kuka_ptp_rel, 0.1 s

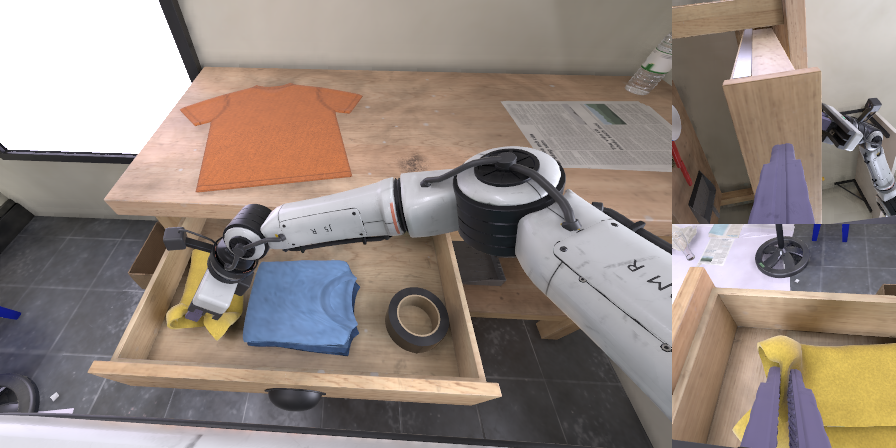R joints 79 -14 -112 71 -78 35 -11, 331 278 65, -15 57 -81, 99 1 -17, 9. L joints -63 34 -5 81 11 80 -83, 135 334 43, 92 -38 9, -8 3 100, 0. Torso joints 344. Base. Head 3 52. Camera 145 4 585, 62 3 -79, 5 -100 0

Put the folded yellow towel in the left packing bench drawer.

R: PTP_REL {A1 -0.79, A2 -0.27, A3 0.02, A4 -0.80, A5 0.41, A6 0.44, A7 -0.90}
R: GRIP(5.8)
